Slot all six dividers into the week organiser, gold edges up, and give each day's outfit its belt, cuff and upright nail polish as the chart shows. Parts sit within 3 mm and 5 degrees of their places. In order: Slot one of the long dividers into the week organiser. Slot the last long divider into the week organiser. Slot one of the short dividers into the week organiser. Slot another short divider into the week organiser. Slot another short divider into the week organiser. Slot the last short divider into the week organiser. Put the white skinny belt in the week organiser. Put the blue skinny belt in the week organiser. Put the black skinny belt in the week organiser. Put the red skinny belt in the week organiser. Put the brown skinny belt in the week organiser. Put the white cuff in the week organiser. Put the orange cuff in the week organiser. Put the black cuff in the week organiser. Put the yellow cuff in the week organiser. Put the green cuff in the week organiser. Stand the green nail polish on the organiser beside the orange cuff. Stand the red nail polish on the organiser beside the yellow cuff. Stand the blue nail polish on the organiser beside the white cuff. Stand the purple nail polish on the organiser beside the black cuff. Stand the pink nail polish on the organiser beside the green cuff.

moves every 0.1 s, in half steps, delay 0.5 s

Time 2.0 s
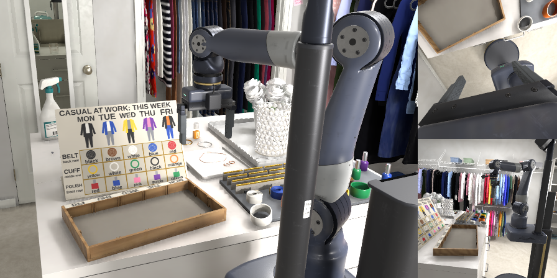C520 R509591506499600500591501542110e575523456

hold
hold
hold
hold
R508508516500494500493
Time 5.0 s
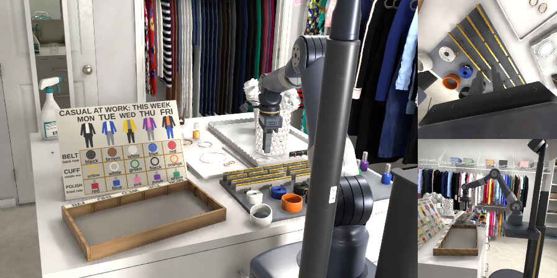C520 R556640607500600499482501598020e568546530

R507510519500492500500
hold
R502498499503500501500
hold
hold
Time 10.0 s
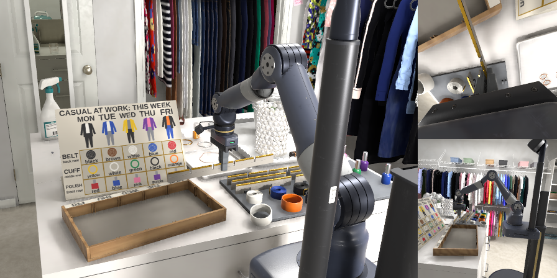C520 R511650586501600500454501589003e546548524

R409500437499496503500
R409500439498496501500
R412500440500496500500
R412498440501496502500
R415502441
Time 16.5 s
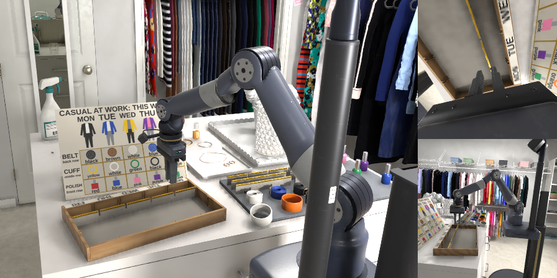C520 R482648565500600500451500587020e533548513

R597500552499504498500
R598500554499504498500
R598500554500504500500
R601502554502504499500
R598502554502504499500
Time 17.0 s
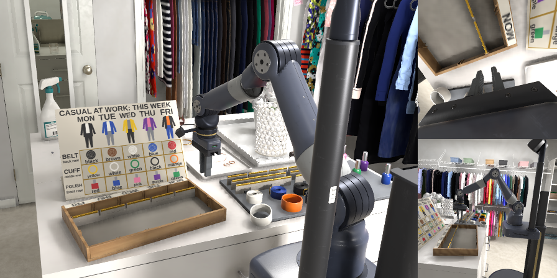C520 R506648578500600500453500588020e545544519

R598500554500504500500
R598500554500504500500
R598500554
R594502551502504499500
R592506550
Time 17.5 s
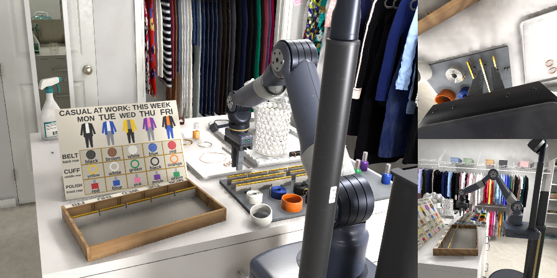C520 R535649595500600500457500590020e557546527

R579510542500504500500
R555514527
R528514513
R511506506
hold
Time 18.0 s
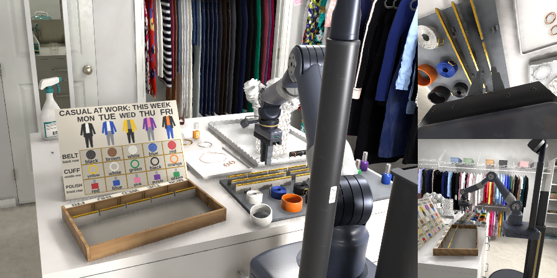C520 R559650608500600500459500591020e569551535

hold
hold
hold
hold
R498500496
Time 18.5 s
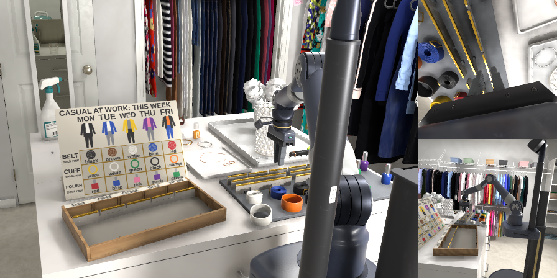C520 R566652613500600500460500592020e573554539

hold
hold
hold
R502512499
R502528499502502499500
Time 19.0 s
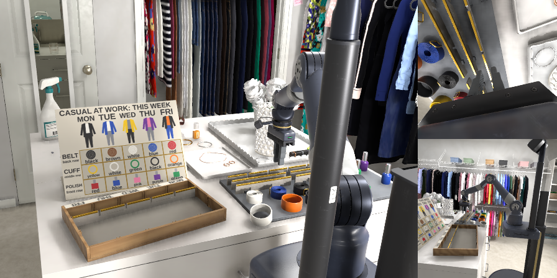C520 R566652613500600500460500592020e572554539

R502540499
R501542497500500500500
R501536497
R501524497
R501512497
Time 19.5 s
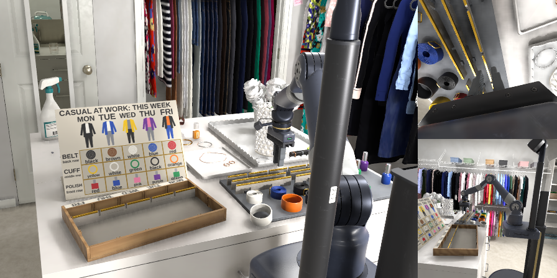C520 R566656613500600500461500592020e572555540

hold
hold
R502498499500500500480
hold
hold
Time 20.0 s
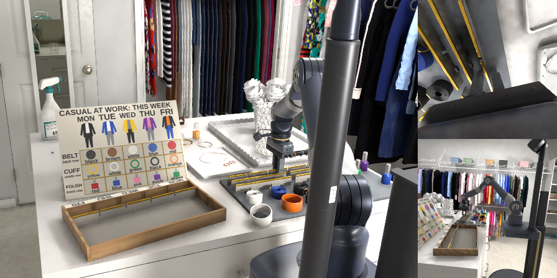C520 R566664613500600500461500592020e572559543

hold
hold
hold
hold
hold
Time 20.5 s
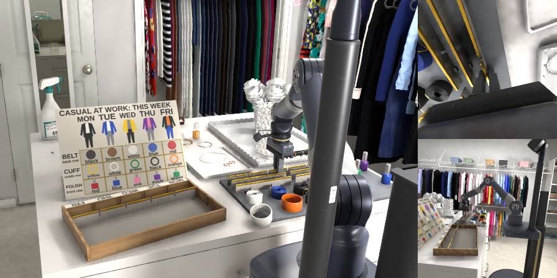C520 R566664613500600500461500592004e572559543

R499482498
R499464498
R498446496
R493442490
R470450474500498500500
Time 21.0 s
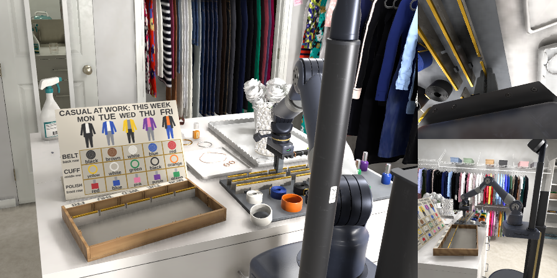C520 R566664613500600500461500592003e572559543

R444466456
R426482440500496500500
R417492431500496500500
R413496428500496500500
R414498430498496501500
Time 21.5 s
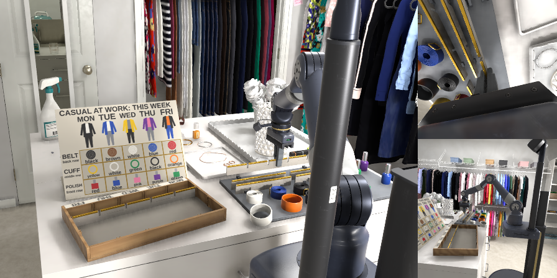C520 R563652610500600500460500592003e571552537

R414500430498496501500
R414500430500496500500
R413500428500496500500
R414498430
R414500430499496503500
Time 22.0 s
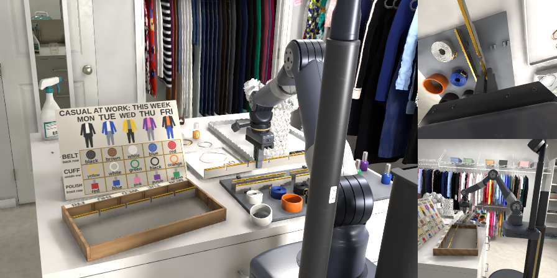C520 R541650593501600500457500590003e561544526

R414500430501496502500
R414500430500496500500
R415500432498496501500
R415500432498496501500
R417500431500496500500
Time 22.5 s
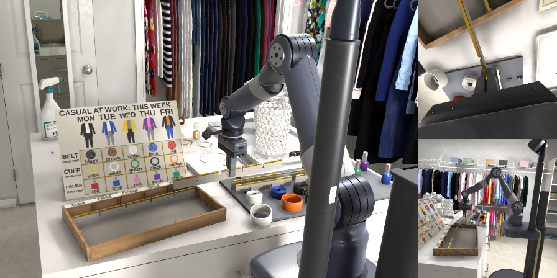C520 R515650572500600500454500589003e551540516

R414500430500496500500
R414500430499496503500
R415500432499496503500
R418500433501496502500
R420504434500496500500
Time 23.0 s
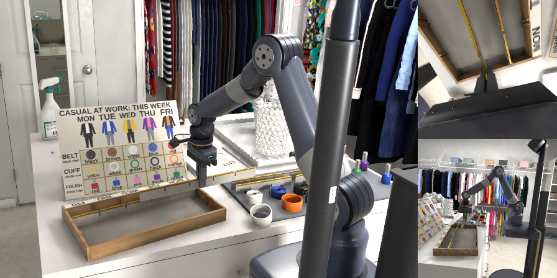C520 R491651553501600500451500587003e540540508

R425506438498496501500
R444512456
R467514471
R487510486
R497502495500498500500
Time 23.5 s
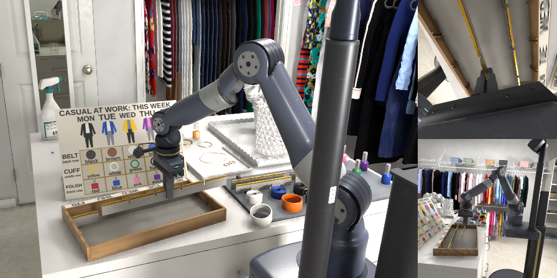C520 R470651536501600501448500585003e528544500

hold
hold
hold
hold
R504498500
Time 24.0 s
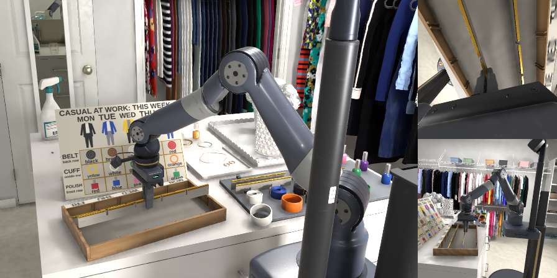C520 R461654529501600500447501585003e522548498

R505498502
hold
hold
hold
R504506498
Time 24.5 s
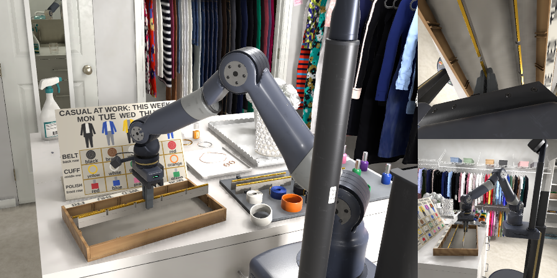C520 R461654529501600500446501584003e522548498

R504514498501500502500
R504518498
R504518500
R503522501
R502530499
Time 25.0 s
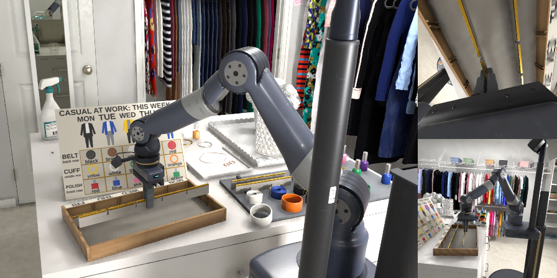C520 R461654530501600500446501584003e522548498

R502534499
R502530499
R504516498
hold
hold
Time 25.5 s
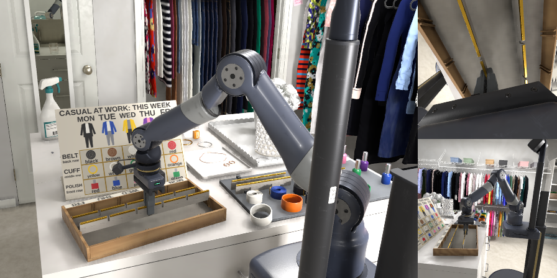C520 R462661529500600500447500585003e520550500

R502500499500500500517
hold
hold
R503498501
hold
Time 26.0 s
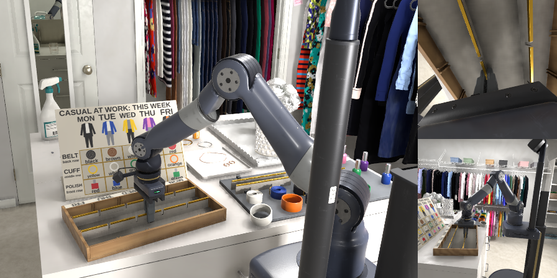C520 R461665529500600500447500585003e518552500

hold
hold
hold
R502480499
R502458499
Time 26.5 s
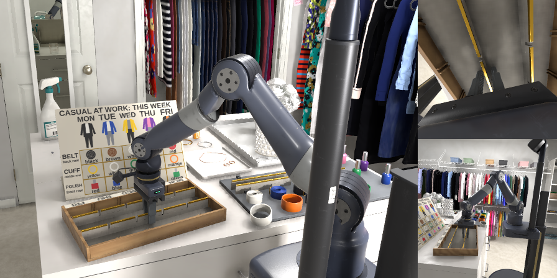C520 R462665530500600500447500585020e518552500

R502440499
R505432502
R520442510500502500500
R540456523
R563474539500504500500
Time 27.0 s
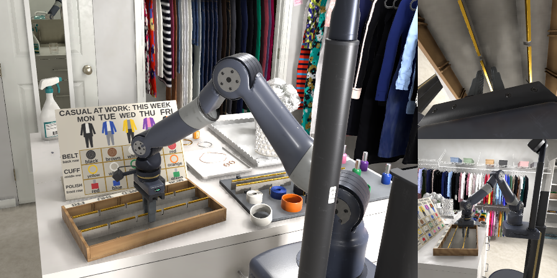C520 R461661530500600500447500585020e520550500

R580486549
R589496553499504498500
R592500556499504498500
R590500555500504500500
R590500555500504500500
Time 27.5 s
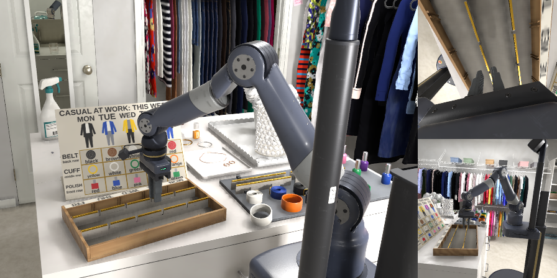C520 R471648536500600500448499586020e529542499

R589500553500504500500
R590502555500506500500
R590500555
R587500554502504499500
R590500555502504499500
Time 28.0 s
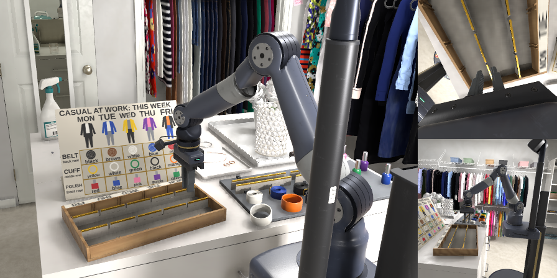C520 R493648550500600500451500587020e541538504

R590502555499504498500
R590502555499504498500
R590502555502504499500
R590500555502504499500
R587502554500504500500
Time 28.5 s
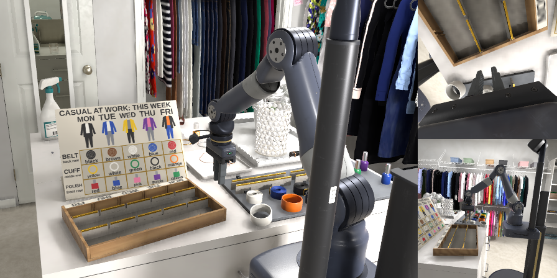C520 R517649565499600500455500589020e552536510

R584504551500504500500
R578508548502504499500
R555514534502504499500
R536516521
R518510509
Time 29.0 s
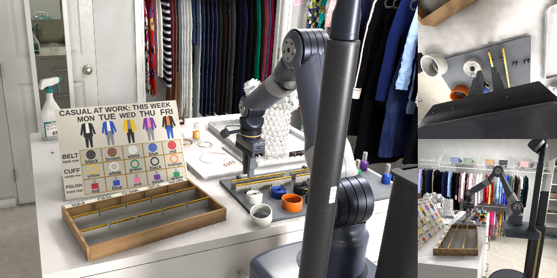C520 R541649580500600500458500591020e562538518

hold
hold
hold
hold
hold
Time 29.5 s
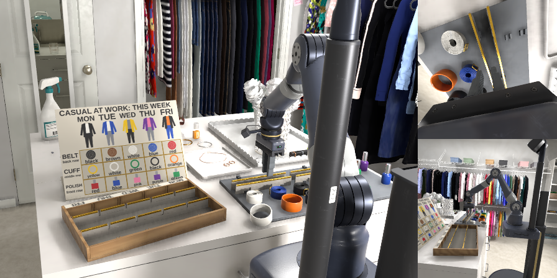C520 R554653589500600500460500592020e567541524

R498498496
hold
hold
hold
R499516498
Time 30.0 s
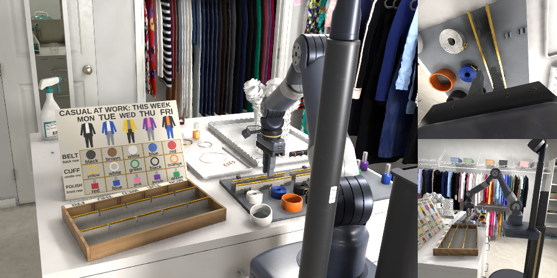C520 R554653589500600500460500592020e567541524

R499532498500502500500
R499540498
R499540498
R501536497
R501524497
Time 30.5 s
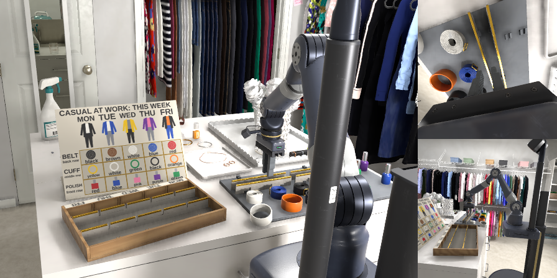C520 R554654588500600500461500592020e567542525

R501512497
hold
hold
R502500499500500500480
hold
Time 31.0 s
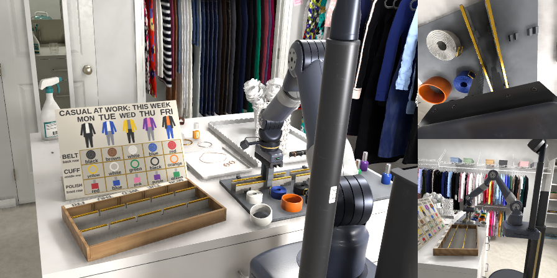C520 R553664588500600500461500592020e566546530

hold
hold
hold
hold
hold
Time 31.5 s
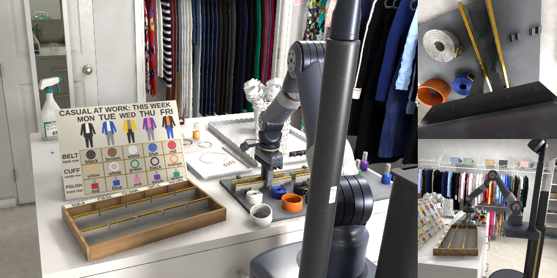C520 R553664588500600500461500592005e565546530

hold
R501482497
R499466498
R499450498500502500500
R493444494500504500500
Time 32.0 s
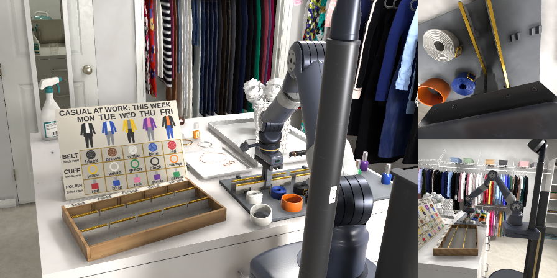C520 R553664588500600500461500592003e566546530

R472450482500512500500
R447464467500520500500
R425480453500526500500
R413492446500530500500
R408498444500530500500
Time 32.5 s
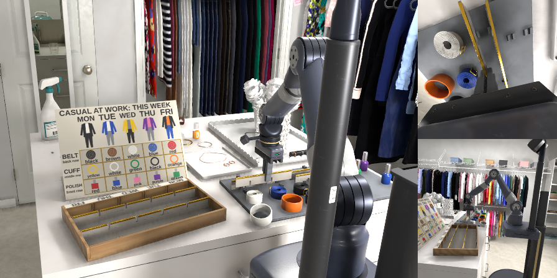C520 R553655588500600500463500593003e566542525

R408500444498530501500
R410500445499530503500
R410500445501530502500
R409500443500532500500
R410500445500532500500
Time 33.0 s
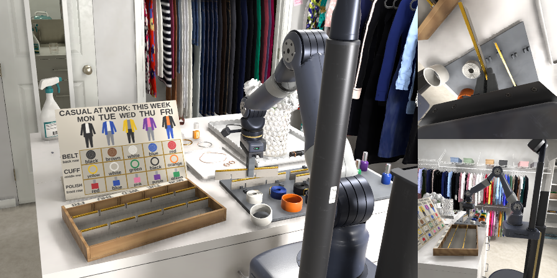C520 R530650574501600501489500599003e558538516

R410500445499530503500
R410500445499530503500
R411500447500530500500
R410500445500530500500
R408500444501530502500
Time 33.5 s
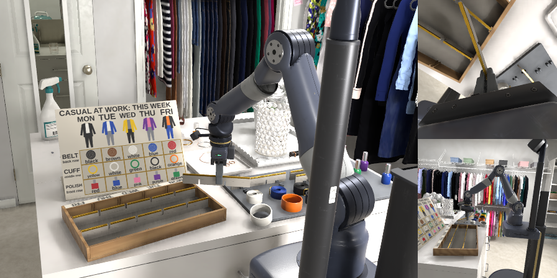C520 R507650561501600500515499599003e547538510

R408500444501530502500
R410500445499530503500
R411500447498530501500
R411500447500530500500
R410500445501530502500
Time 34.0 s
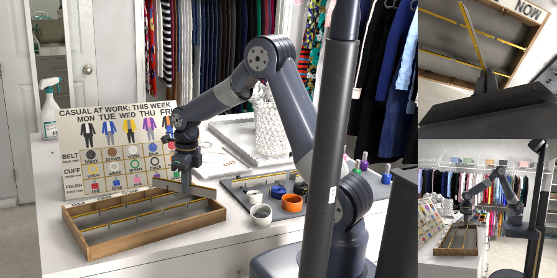C520 R479651544501600501545499589003e534541504

R412500444501530502500
R413500446501530502500
R415504449501530502500
R422506452499528503500
R443512463498520501500
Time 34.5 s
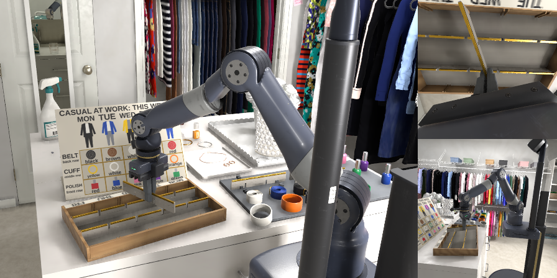C520 R457651531501600500566499575003e521549498

R465514477500514500500
R484510490
hold
hold
hold
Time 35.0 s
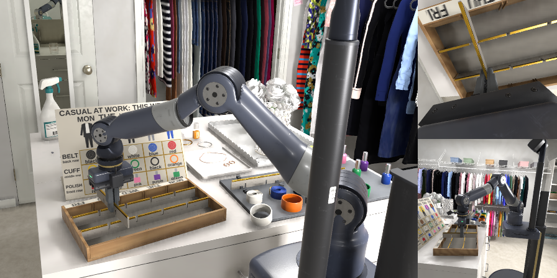C520 R434653517501600500584499555003e508561493

hold
hold
R504498500
hold
hold
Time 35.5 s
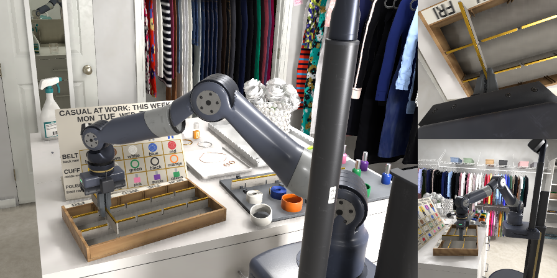C520 R433654517501600500585499553003e506563493

R503498501
hold
hold
R504506498
R504512498499500503500
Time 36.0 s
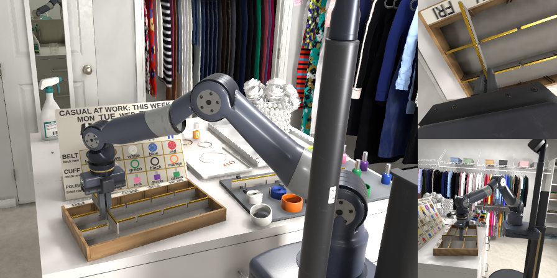C520 R433654517501600500585499553003e506562493

R502516499
R503518501
R502524499
R502530499
R502532499
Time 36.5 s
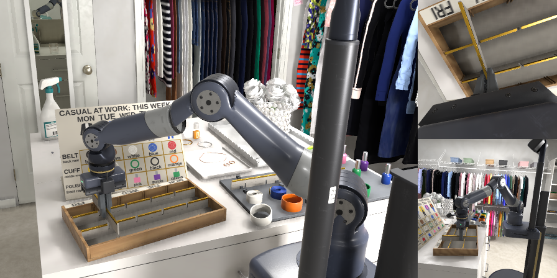C520 R433656517500600500585500553003e506563493

R504530498
R502516499
R502504499
hold
hold
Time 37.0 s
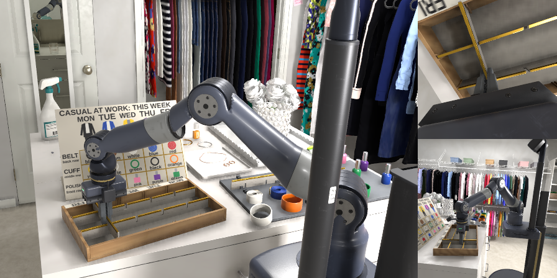C520 R433663517500600500585500553003e504566494

R502502499500498500517
hold
R502502499500500500500
hold
hold
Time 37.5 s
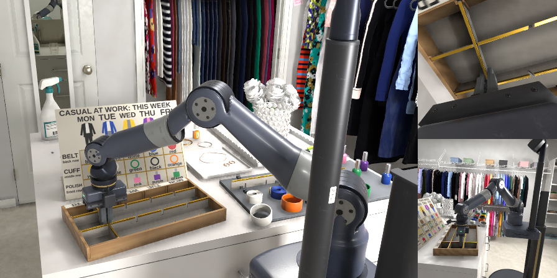C520 R433665517500600500585500553003e504567494

hold
hold
hold
R503478501
R503454501
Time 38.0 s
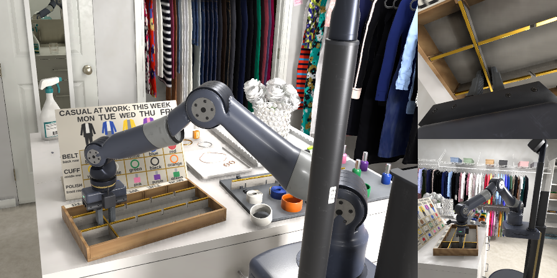C520 R433666517500600500585500553020e504567494

R503436501
R507430501500496500500
R525440515500490500500
R548456531500482500500
R572474546500474500500
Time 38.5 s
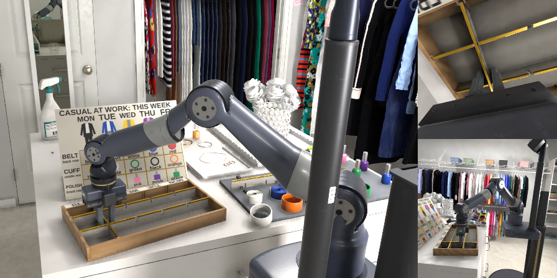C520 R433659517500600500585500553020e505565494

R585488555500472500500
R592496561500470500500
R593498562499470498500
R593500562499470498500
R592500561500468500500
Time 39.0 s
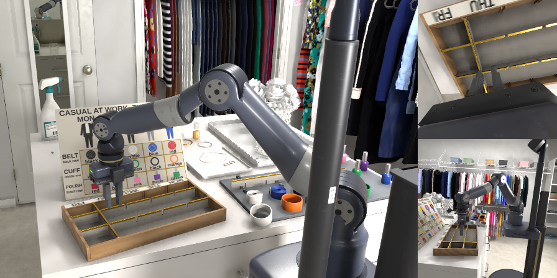C520 R445648525499600500575501566020e514554495

R594500560500468500500
R592500561502470499500
R593500562502470499500
R595500562500470500500
R592500561500470500500
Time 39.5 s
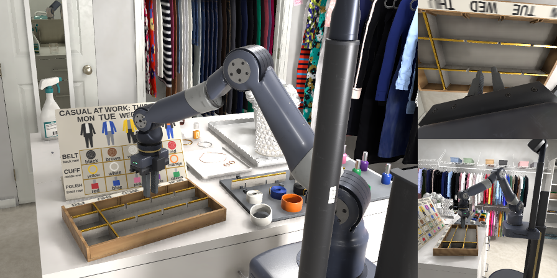C520 R467648540499600499555501583020e528545502

R592500561500468500500
R592500559499468498500
R592500561501470497500
R592500561502470499500
R594500560500470500500
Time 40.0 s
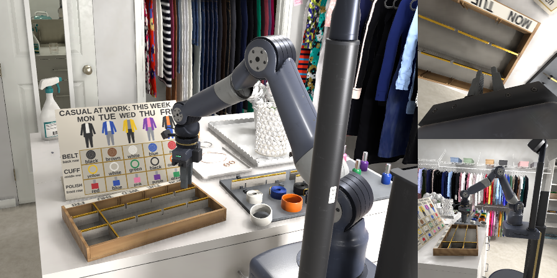C520 R494648558499600499527501596020e540541509

R592502559500470500500
R592502559500470500500
R593500562502468499500
R591500561502470499500
R589504558500470500500
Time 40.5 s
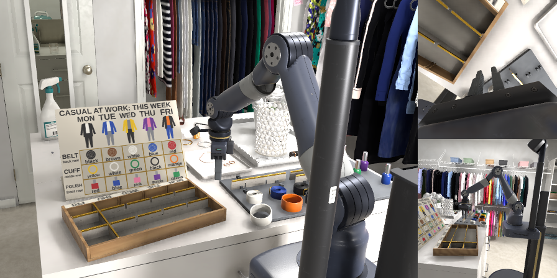C520 R517649574500600499501501600020e551540516

R582508552500472500500
R560512538502478499500
R538516524502486499500
R518510511
R507504501500498500500
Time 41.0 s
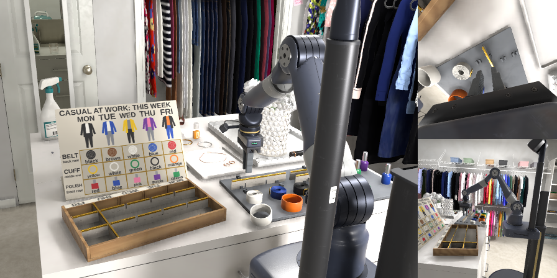C520 R541650590500600499472501596020e561543525

hold
hold
hold
hold
R499498498
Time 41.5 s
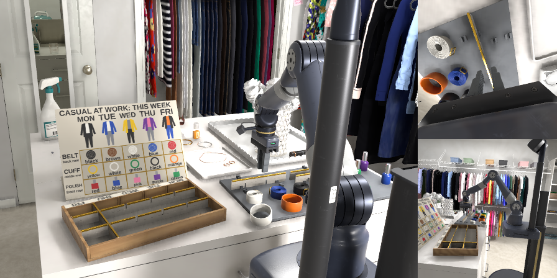C520 R550653596500600499461500592020e565546529

R498498496
hold
hold
hold
R502514499
